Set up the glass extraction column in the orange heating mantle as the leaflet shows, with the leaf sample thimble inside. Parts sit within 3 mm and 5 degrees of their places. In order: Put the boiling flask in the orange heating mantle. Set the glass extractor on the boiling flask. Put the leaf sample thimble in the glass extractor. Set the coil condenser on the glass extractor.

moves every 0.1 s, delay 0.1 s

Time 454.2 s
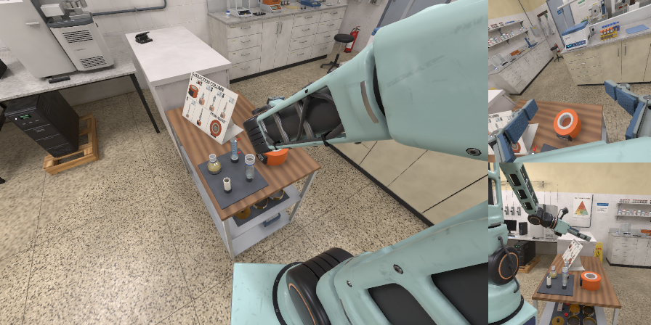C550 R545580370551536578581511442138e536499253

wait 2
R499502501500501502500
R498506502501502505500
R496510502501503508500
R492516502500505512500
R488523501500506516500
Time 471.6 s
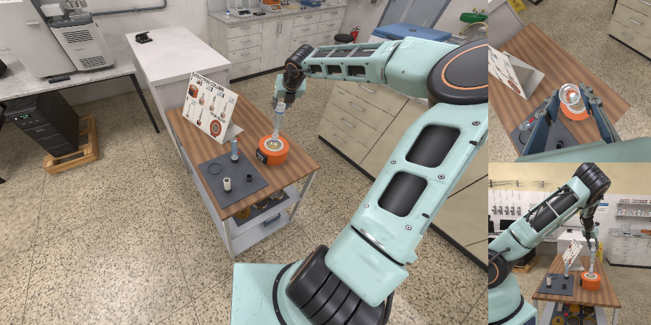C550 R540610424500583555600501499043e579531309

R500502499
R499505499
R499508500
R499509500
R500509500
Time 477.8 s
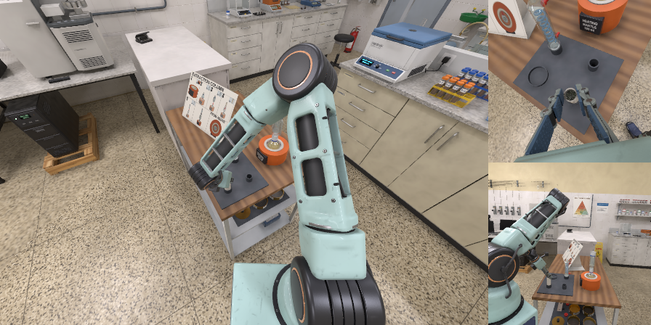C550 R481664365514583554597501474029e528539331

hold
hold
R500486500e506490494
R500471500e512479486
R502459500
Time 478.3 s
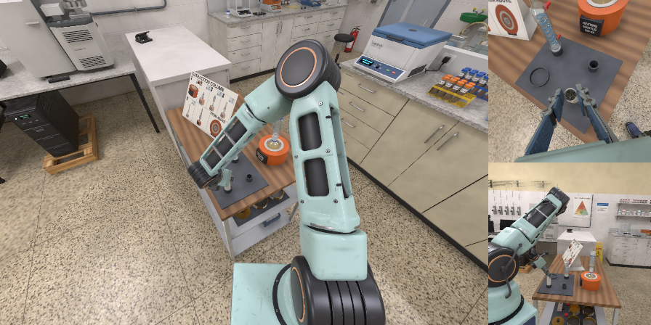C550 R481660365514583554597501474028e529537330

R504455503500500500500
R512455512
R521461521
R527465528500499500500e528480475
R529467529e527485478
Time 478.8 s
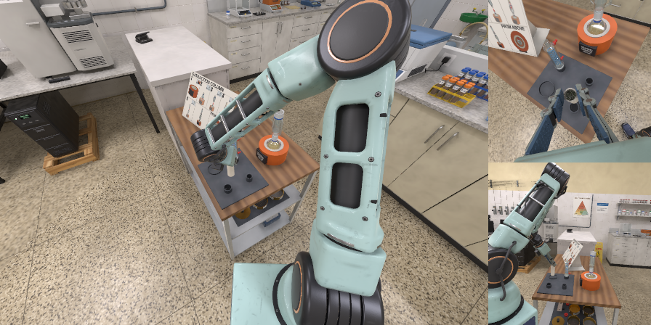C550 R486639370513583554597501474028e538521316

R529468529
R529468529
R529468530
R529469529
R530469529501499499500e518497488
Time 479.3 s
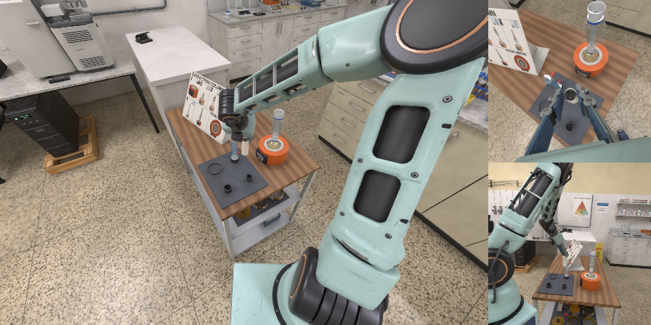C550 R503620387512584553597502475028e551514304

R530468530
R530469530
R529469530
R529469529
R530469529501499500500
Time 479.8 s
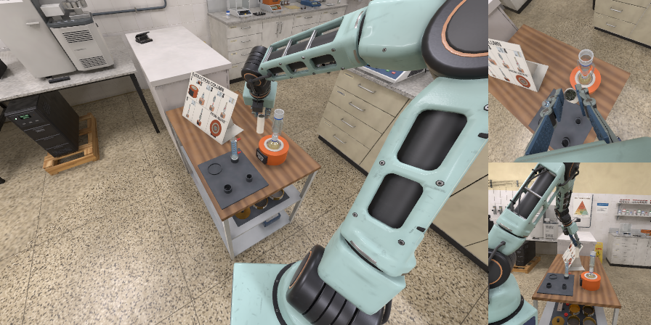C550 R519603403512583554597501476028e560514300

R531469530
R531471530e515511508
R530477530e514514512
R529485529
R521500521
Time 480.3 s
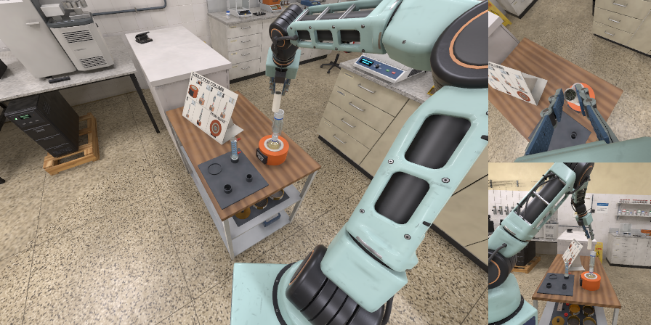C550 R535588419511583554597502478028e568519303

R510511511
R502510503
R500504500
hold
hold
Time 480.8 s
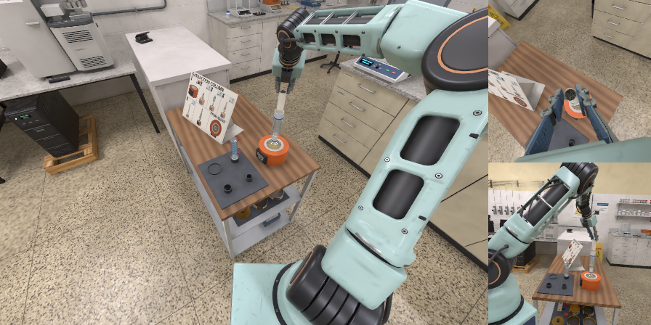C550 R540591424511583555597502478028e570523307

R500503500
R500506500
R500513500500499500500
R500519500
R500521500
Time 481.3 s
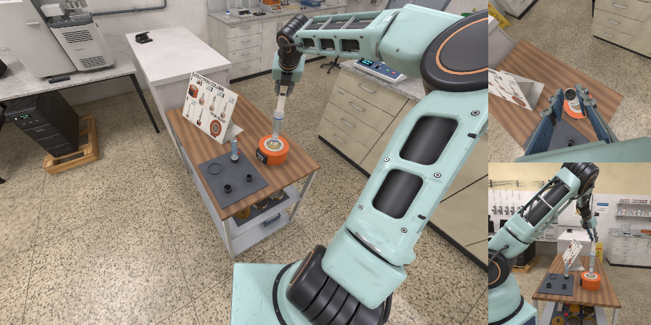C550 R540594424511583555598502478028e570523307

R499521500
R499521499
R500522499
R501522500
R500521500
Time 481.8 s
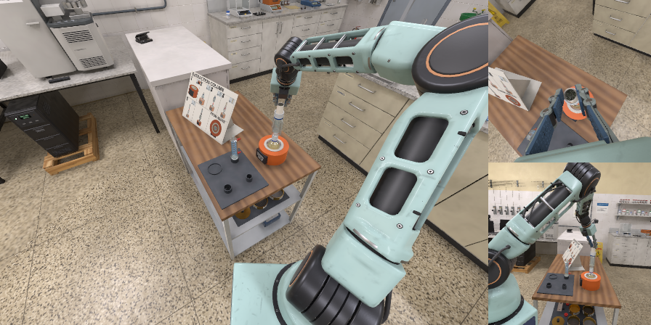C550 R540607424511583555598502478028e571525309

R500514500
R499509500
R500504500
hold
hold
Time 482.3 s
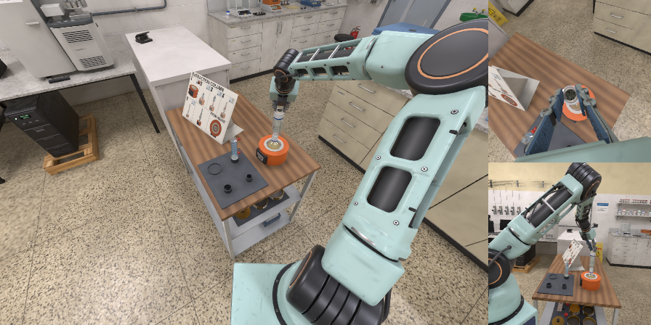C550 R540612424511583555598502478028e571527311

R500500500500500500523
R500500500
hold
hold
hold
hold
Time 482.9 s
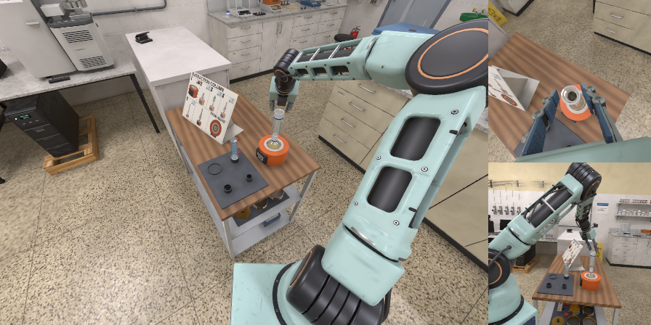C550 R540612424511583555598502478051e571527311

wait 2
R498489495
R493478490
R480475484
R466482481500500500503e487487492
R461499480500499500500
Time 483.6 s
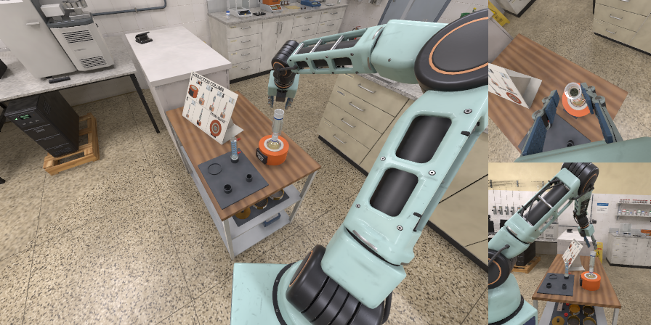C550 R535605420511583555598502478052e569523307

R461514480500497500504
R464525481500496500500
R465530482500495500504
R466533483500495500500
R468534483500495500503
